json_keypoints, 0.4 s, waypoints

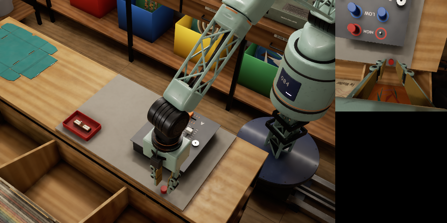R 911 220 70, 0 0 -100, -43 90 0, 40. Base. Camera 1253 761 1154, -35 -56 -75, -87 49 4
{"arm": {"points": [911.6, 220.2, 189.6, 924.4, 192.8, 69.6, 898.5, 246.8, 69.5]}, "base": [0.0, 0.0, 0.000]}

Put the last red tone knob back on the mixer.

{"arm": {"points": [911.2, 219.2, 160.4, 924.1, 192.1, 40.4, 898.3, 246.0, 40.3]}, "base": [0.0, 0.1, 0.000]}
